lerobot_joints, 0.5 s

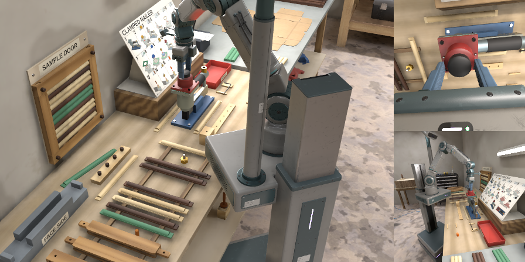R joints -57 29 -42 108 24 53 -44, 492 192 234, 0 0 -100, 74 -67 0, 52. Torso joints 532. Base. Camera -1114 654 1179, 77 -24 -59, -31 -95 -1
{"j1.pos": -56.9, "j2.pos": 28.7, "j3.pos": -42.3, "j4.pos": 107.8, "j5.pos": 23.9, "j6.pos": 52.7, "j7.pos": -44.3, "grip.pos": 48, "t1.pos": 532.2, "forward.pos": 0.0, "left.pos": 0.0, "turn_left.pos": 0.0}

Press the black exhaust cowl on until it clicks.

{"j1.pos": -58.4, "j2.pos": 27.9, "j3.pos": -44.4, "j4.pos": 106.8, "j5.pos": 23.5, "j6.pos": 55.0, "j7.pos": -44.1, "grip.pos": 11, "t1.pos": 532.9, "forward.pos": 0.0, "left.pos": 0.0, "turn_left.pos": 0.0}
